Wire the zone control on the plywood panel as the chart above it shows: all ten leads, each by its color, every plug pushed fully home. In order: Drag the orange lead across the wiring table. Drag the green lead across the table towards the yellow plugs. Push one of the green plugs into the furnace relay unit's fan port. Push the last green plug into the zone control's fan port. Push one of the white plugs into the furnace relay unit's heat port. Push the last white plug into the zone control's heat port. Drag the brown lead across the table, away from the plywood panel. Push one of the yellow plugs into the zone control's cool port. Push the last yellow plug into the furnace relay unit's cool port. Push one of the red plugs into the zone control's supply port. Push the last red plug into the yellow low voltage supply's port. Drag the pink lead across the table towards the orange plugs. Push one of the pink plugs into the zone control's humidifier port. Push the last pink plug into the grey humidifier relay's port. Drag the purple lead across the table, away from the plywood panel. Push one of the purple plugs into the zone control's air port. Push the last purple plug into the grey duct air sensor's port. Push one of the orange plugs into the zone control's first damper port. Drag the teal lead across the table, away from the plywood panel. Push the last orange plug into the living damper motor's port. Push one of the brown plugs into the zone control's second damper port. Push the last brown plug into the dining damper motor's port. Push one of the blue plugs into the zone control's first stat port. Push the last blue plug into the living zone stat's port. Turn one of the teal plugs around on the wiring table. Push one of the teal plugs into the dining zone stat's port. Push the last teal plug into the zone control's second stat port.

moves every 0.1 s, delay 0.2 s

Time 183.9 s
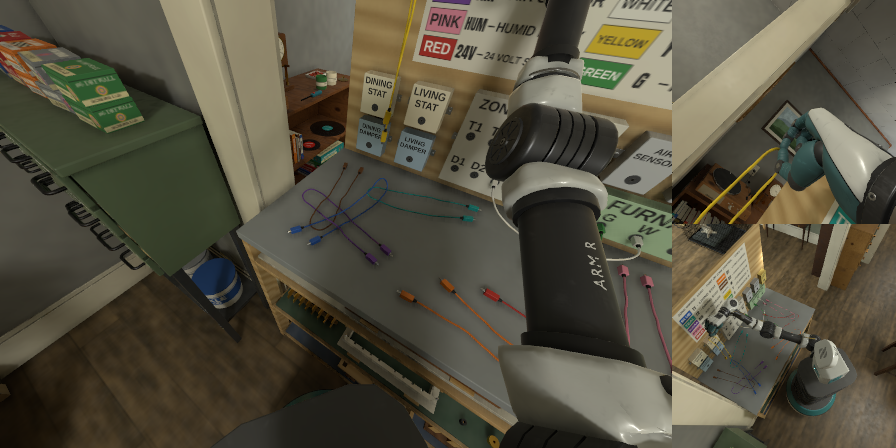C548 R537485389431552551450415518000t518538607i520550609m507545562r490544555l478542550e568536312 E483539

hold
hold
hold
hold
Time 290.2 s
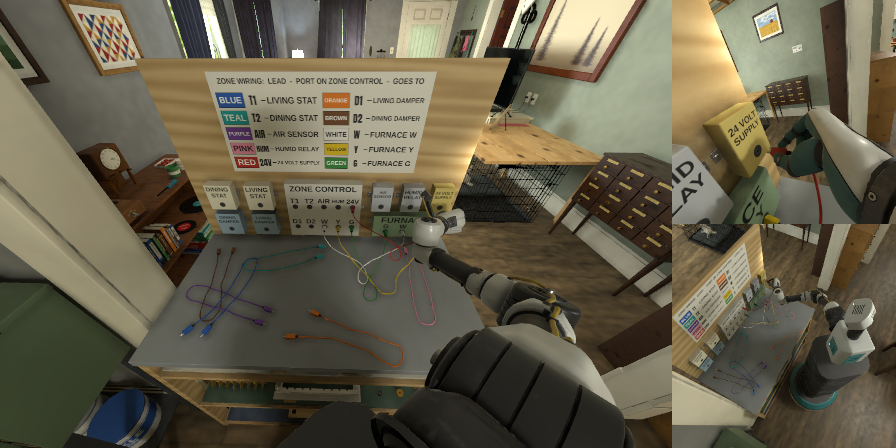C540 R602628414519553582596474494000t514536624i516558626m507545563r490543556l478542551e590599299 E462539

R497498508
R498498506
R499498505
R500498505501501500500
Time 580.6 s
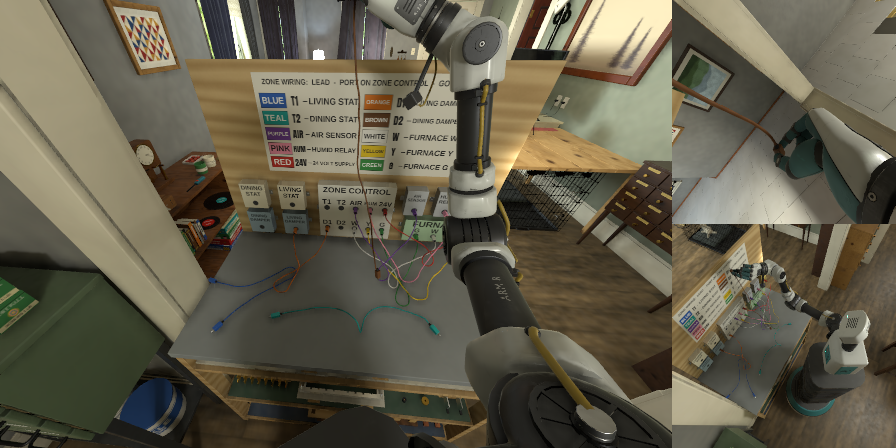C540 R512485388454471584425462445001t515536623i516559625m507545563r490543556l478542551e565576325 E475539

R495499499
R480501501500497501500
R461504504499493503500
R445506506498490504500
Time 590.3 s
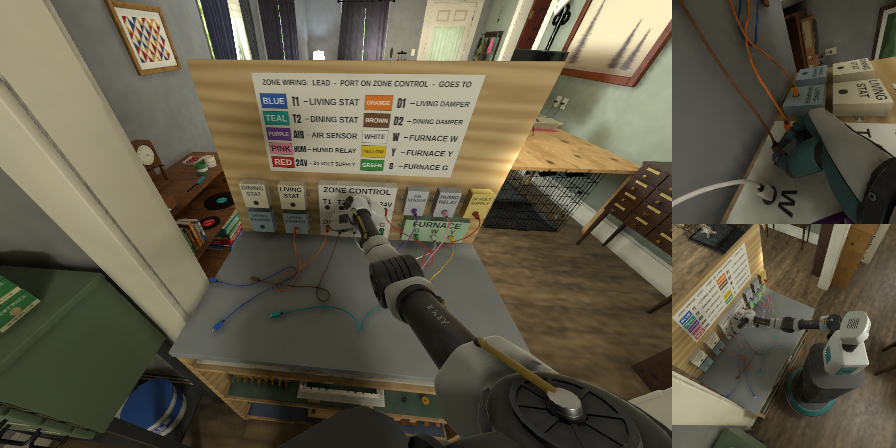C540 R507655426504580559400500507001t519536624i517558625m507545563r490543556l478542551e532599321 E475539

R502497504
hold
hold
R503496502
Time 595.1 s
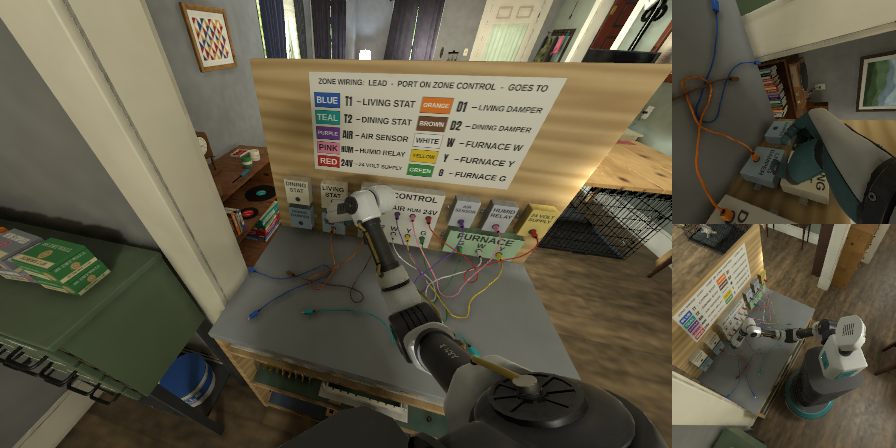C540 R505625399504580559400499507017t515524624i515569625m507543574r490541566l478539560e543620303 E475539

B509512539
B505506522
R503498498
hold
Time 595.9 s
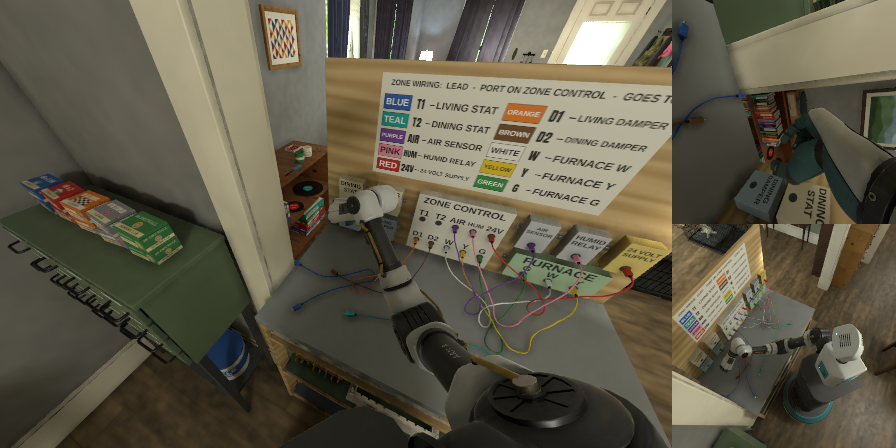C540 R506625399504580559400500507017t515524624i515570625m507543574r490541566l478539560e544620303 E475539

hold
hold
hold
hold
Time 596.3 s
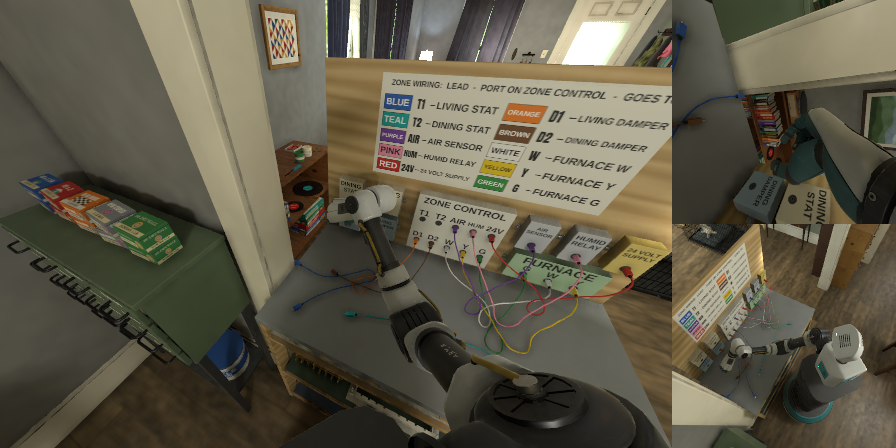C540 R505625399504581559400500507017t515524624i515570625m507543574r490541566l478539560e544620303 E475539

R499497499e501502502
Re500505504
Re500509506
R499497498e501512508
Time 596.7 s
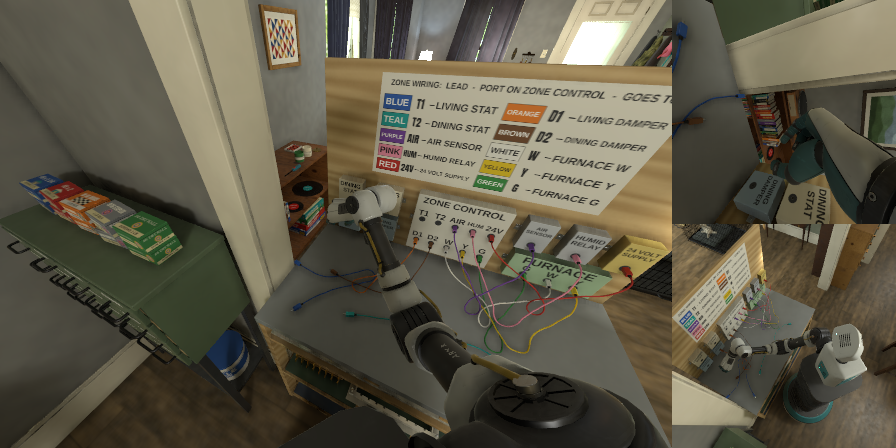C540 R505625399504580559400500507017t515524624i515570625m507543574r490541566l478539560e544620303 E475539

Re501513509
Re500514510
Re500514511
Re500514511
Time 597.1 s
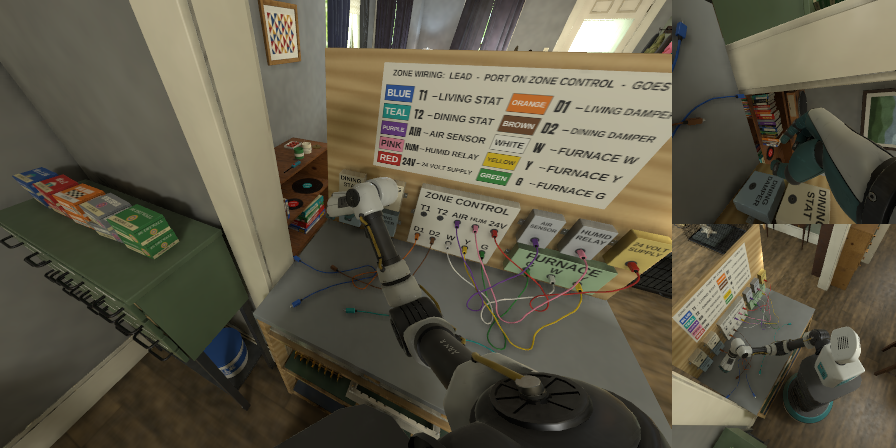C540 R505619399504580559400500507017t515524624i515570625m507543574r490541566l478539560e543618305 E475539

Re500513511
R500497499e500512510
R500498499e500510508
R499498499e501507506
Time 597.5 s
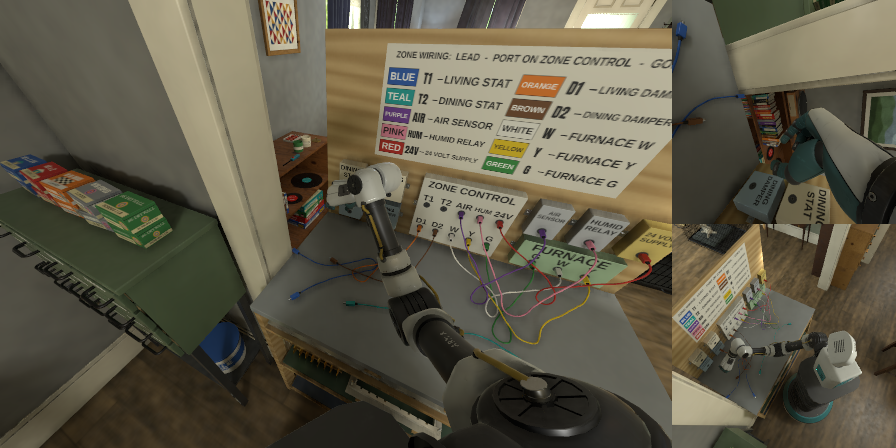C541 R506610397504580559400500507017t515524624i515570625m507543574r490541566l478539560e543614307 E475539

R499498498e501504503
hold
hold
hold
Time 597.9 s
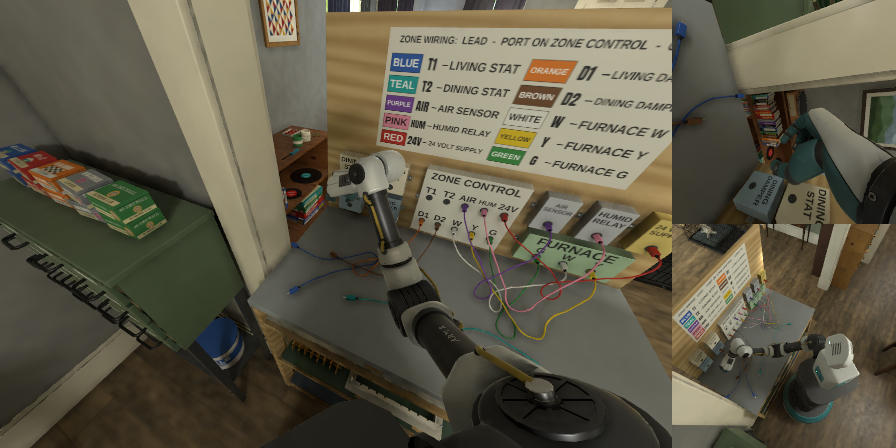C541 R507604396504580559400500507017t515524624i515570625m507543574r490541566l478539560e543612309 E475539

hold
hold
R500505496500495500500
R501512493501489499500
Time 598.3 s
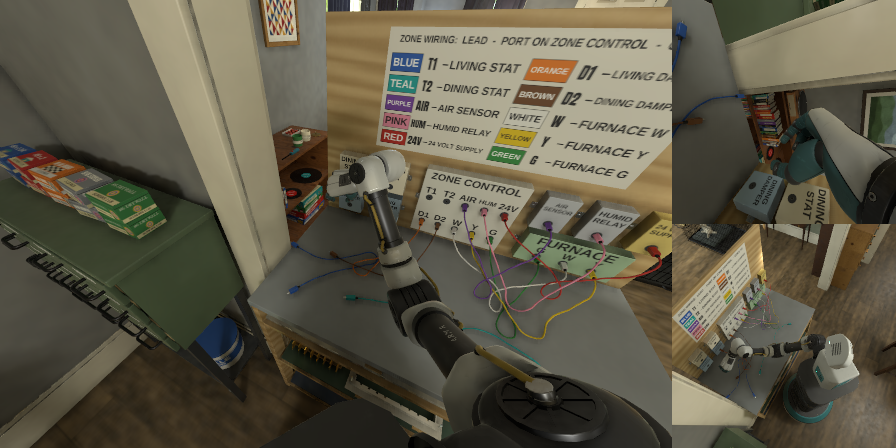C541 R507604396504580559400500507017t515524624i515570625m507543574r490541566l478539560e544612309 E475539

R503518489501483499500
R504521487502481499500
R505522485502480500500
R505523484502480500500
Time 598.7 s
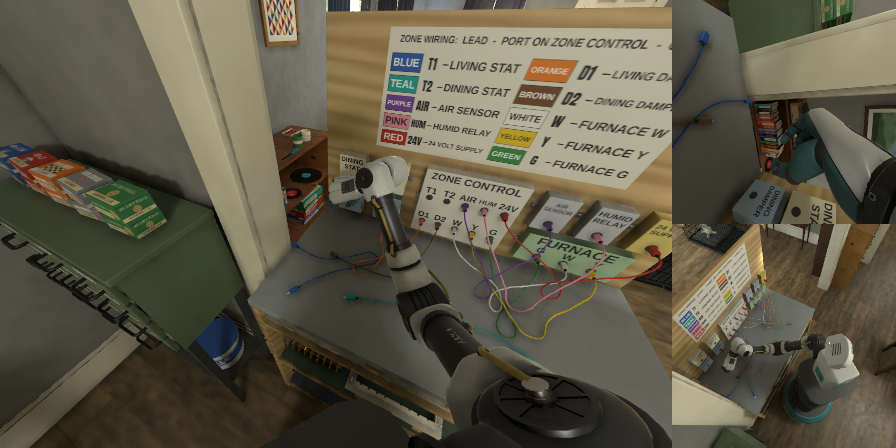C541 R507609394495580560400501491017t515524624i515570625m507543574r490541566l478539560e548613308 E475539

R505522483501479500500
R506523483501479500500
R507522481502479501500
R509523480502479502500
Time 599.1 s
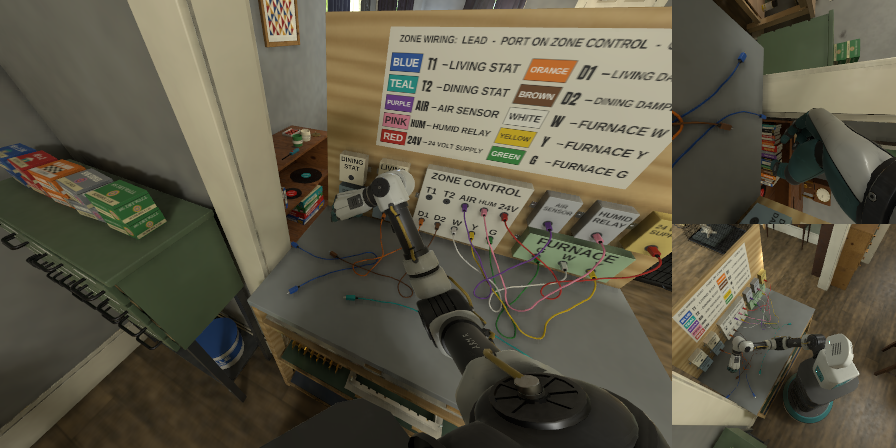C541 R508618388480579558406502465017t515524624i515570625m507543574r490541566l478539560e559614304 E475539

R510522478502479503500
R511523477502480503500
R512526477503480503500
R510530481502482503500
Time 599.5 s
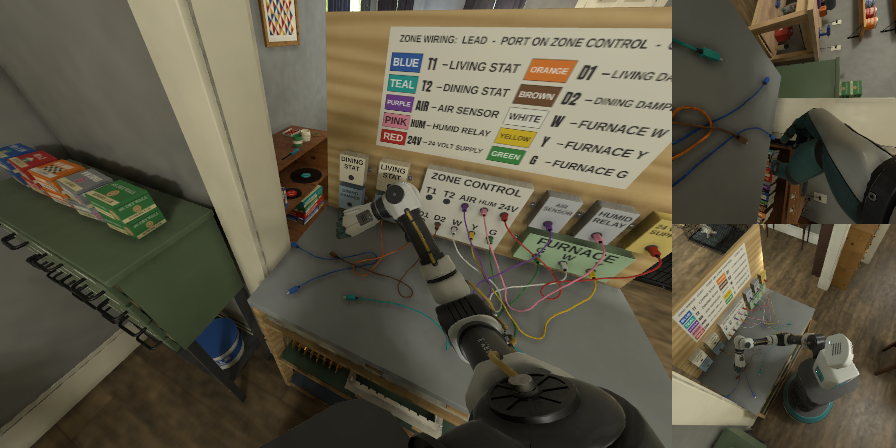C541 R511627381462576553419501441017t515524624i515570625m507543574r490541566l478539560e568614301 E475539

R499532494501487502500
R487532508
R480527513
R482520511
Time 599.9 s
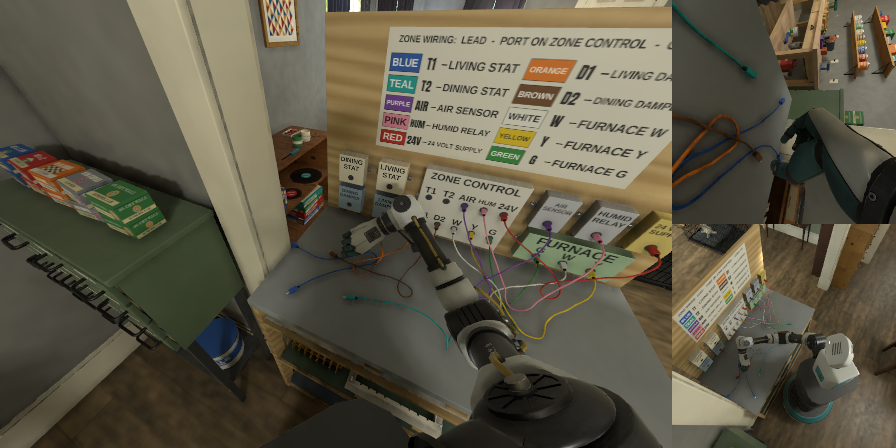C541 R512639376449573546433500426017t515524624i515570625m507543574r490541566l478539560e572614298 E475539

R490510505
R496503501
R500498499501500500500
hold
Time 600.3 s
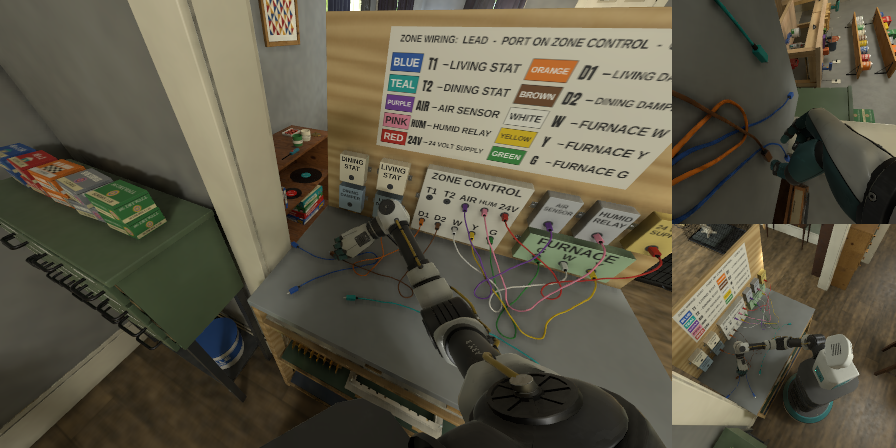C541 R508646379449573545433500425017t515524624i515570625m507543574r490541566l478539560e561617301 E475539

hold
R494503503500501500500
R489507506500502500500
R484510508500503500500
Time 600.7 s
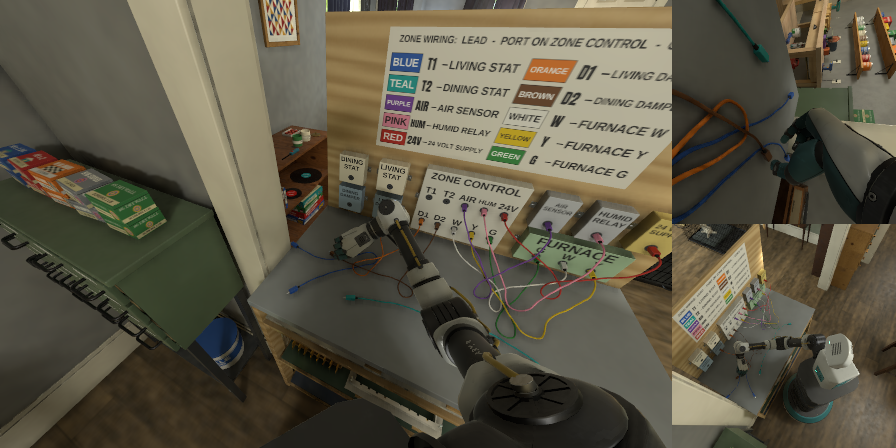C541 R507646380449573545433500425017t515524624i515570625m507543574r490541566l478539560e561617301 E475539

R485510508500503499500
R488510507
R493511505501502500500
R496510502501501500500
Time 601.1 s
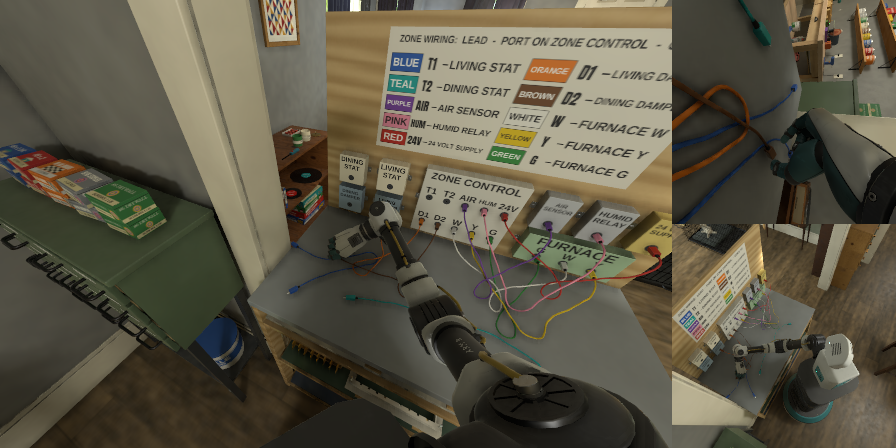C541 R502651383451573547431500428017t515524624i515570625m507543574r490541566l478539560e555617302 E475539

R498507501
R498503500
R499501499
R499501499
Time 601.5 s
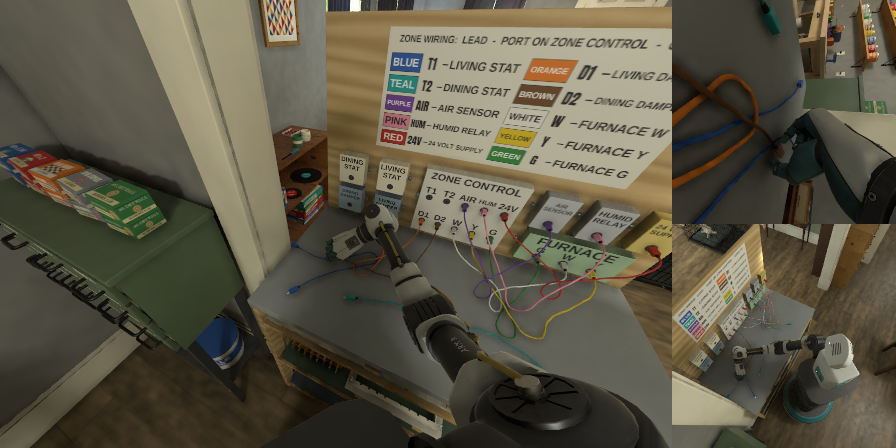C541 R501655385451573548430500428017t515524624i515570625m507543574r490541566l478539560e551617303 E475539

hold
Ri500500501
hold
hold
R499501499
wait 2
Rt500505500i500494500
hold
Rt500505500i501493500
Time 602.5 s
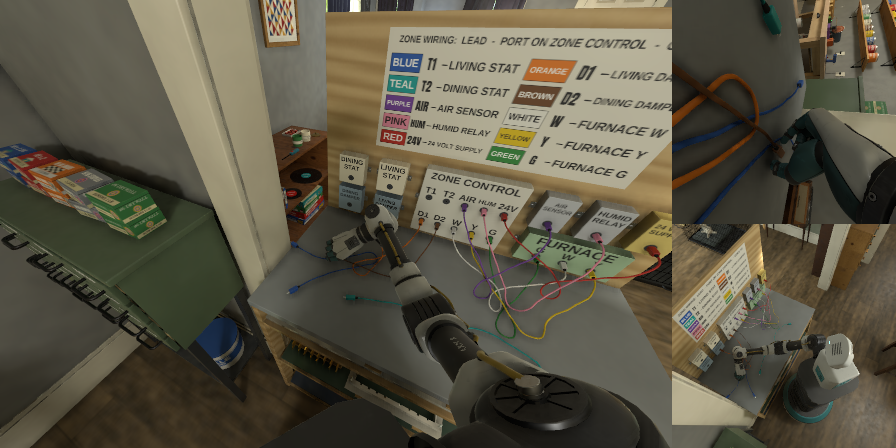C541 R501655385451573548430500428017t515524624i515569626m507543574r490541566l478539560e551617304 E475539

Rt500504500i501493500
Rt500504500i501492499
Rt500504500i501491499
Rt500504500i501492499
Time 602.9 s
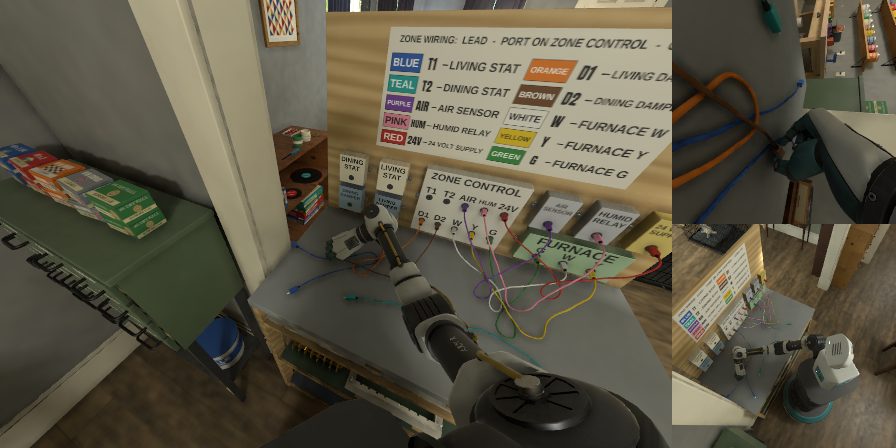C541 R501655385451573548430500428009t515530624i515564626m507543574r490541566l478539560e551617304 E475539

Rt500505500
Rt501506498i502491497l501500499
Rt502513495i503484493m500500497r500500497l501500497
Rt502519492i504478490
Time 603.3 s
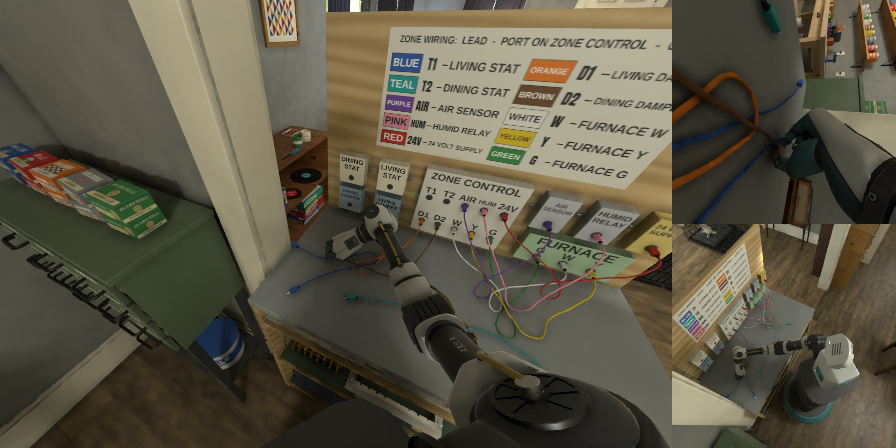C541 R500655385451573548430500428003t515533625i515560627m507543574r490541566l478539560e551617304 E475539

Rt502518493i504479491m500500497r500500497l501500497
R502495498m500500497r500500497l501500497
R504487498t502517494m500500497
R508477494m500500497r500500497l500500498
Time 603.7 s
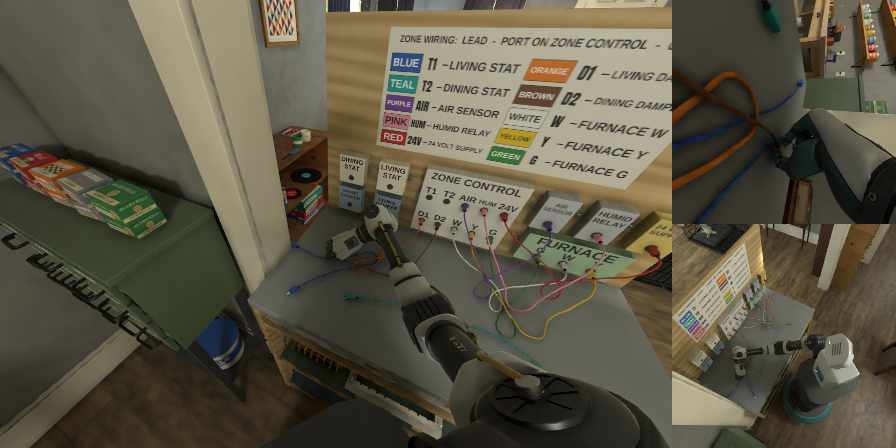C541 R500655385451573548430500428000t515535623i516558625m507544571r490541563l479539557e551617304 E475539

R511466490t503510497i499485494m500500497r500500497l500500498
R516460485500501500500t504505499i498490497m500500497l500500498
R518456483500504501500t504507498i499489496m500500497r499501498l500501498
R513458490499508501500t503510497i501487496
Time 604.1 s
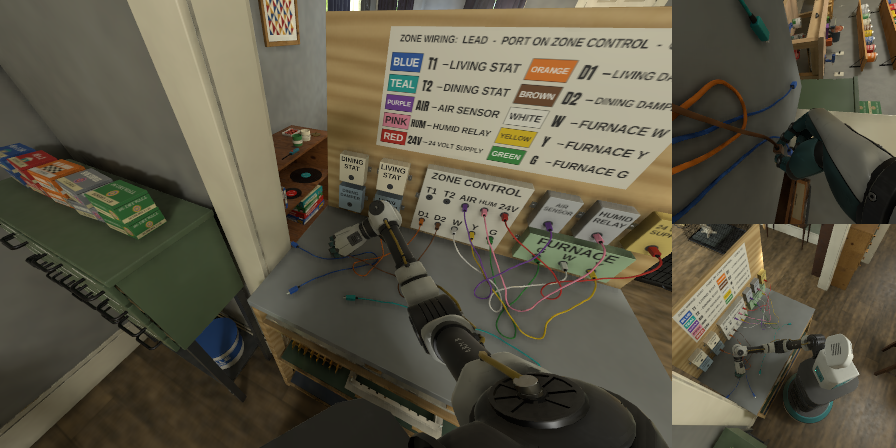C541 R503648383451573548430501429000t513536623i519558626m507544567r491540559l479539554e556617302 E475539

R502468505499514502500t502513496i502486495m500501498r500501499l500501499
R493478519499518502500t502515495i503484494r500501499l500501499
R491485525499521503500t502509497i502490496
R493488525499521503500r500501499l500501499
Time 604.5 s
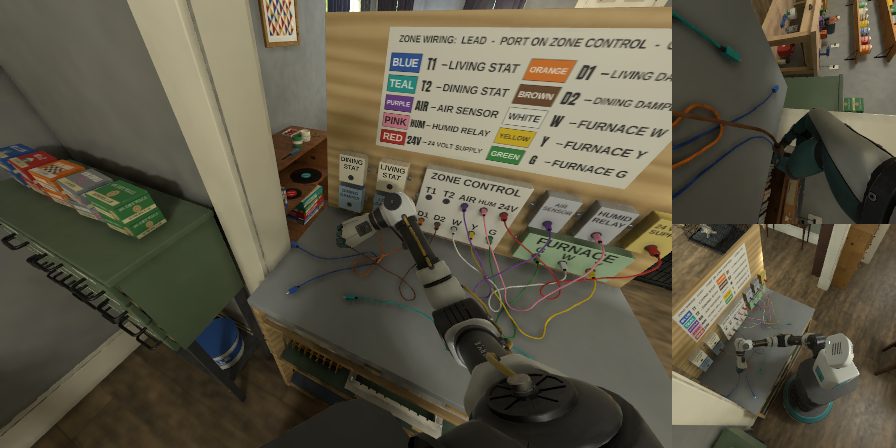C541 R508633381456573552423499436002t516534624i516557626m507544564r490541557l479541552e566615300 E475539

R496490524500521503500t501511497i501489496r500501499
R498491524500521503500t501513496i502487495
R498492523500521503500t502515495i503485494
R498494522500521503500t502517494i503483493
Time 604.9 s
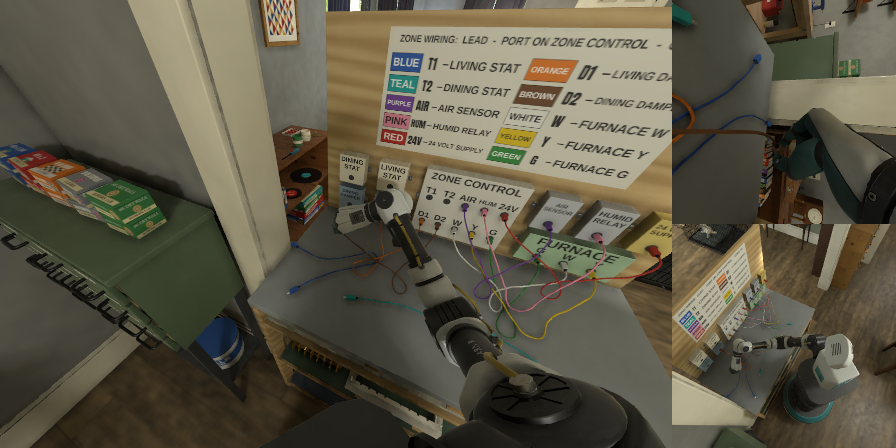C541 R506629391469573561409495459002t516534624i516557625m507545563r490542556l478542551e562616301 E475539

R498495522500521504500t503519493i503481492
R499495521500521504500
R500495521500521504500
R500496520500521504500i500480492
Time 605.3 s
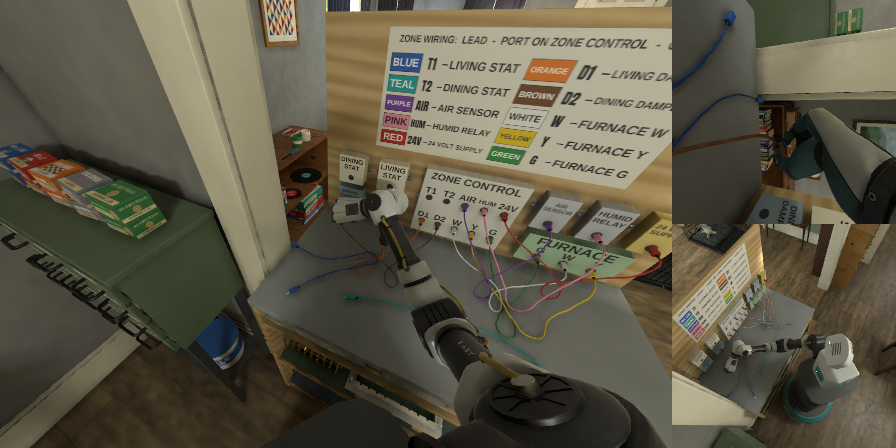C541 R506627400483572567402491485001t516534624i517557625m507545563r490543556l478542551e555618301 E475539

R501496519501521505500
R501496518501521505500
R501497518500520505500
R502498517500520505500
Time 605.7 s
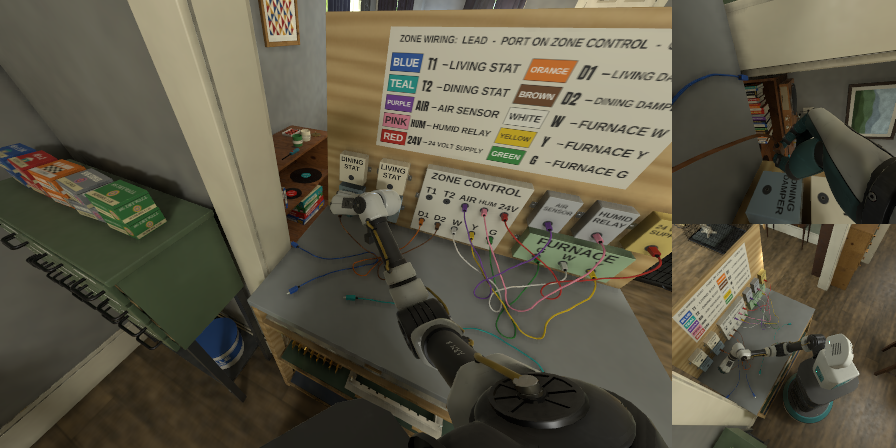C541 R507626409497572569402485512001t516535623i516557626m507545563r490543556l478542551e548619301 E475539

R503499517500521505500
R504506517501519504500
R504515521501516504500
R506523523500511502500
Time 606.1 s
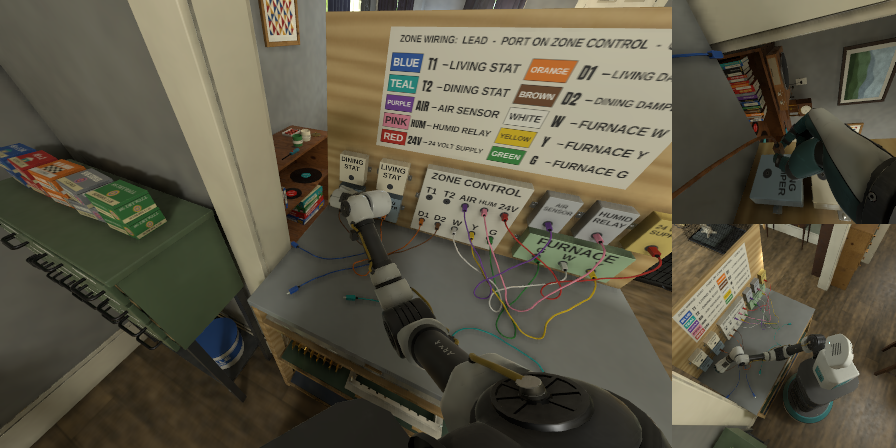C541 R509626416511573568410478538001t516535623i516557626m507545563r490543556l478542551e540619302 E475539

R506526523500506501500
R506522519
R505517514501501500500
R504510508
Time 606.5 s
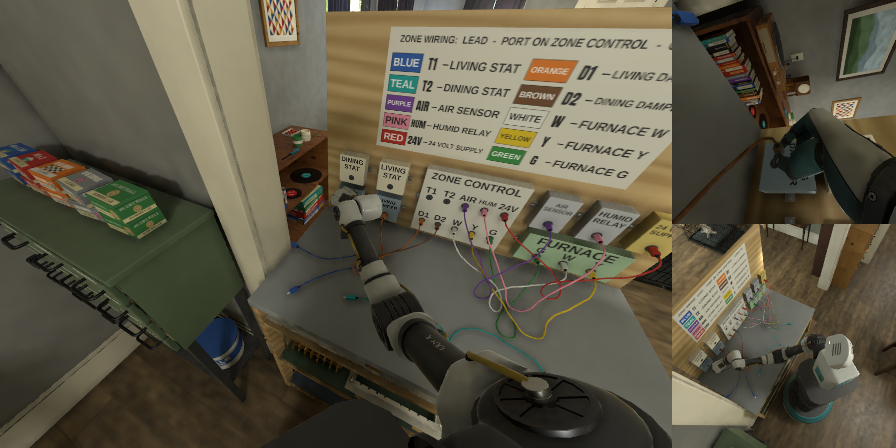C541 R512633425519573566418475552001t516535623i516557626m507545563r490543556l478542551e535616305 E475539

R501503503t502512497i502486495
Rt502507499i501491497
Rt502507498
hold
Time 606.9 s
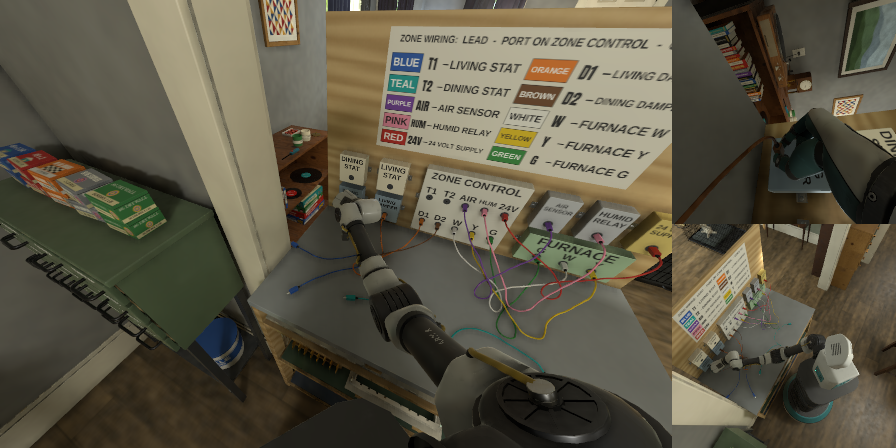C541 R513639429519573566419474552001t516535624i516557626m507545563r490543556l478542551e534613307 E475539

hold
hold
hold
hold
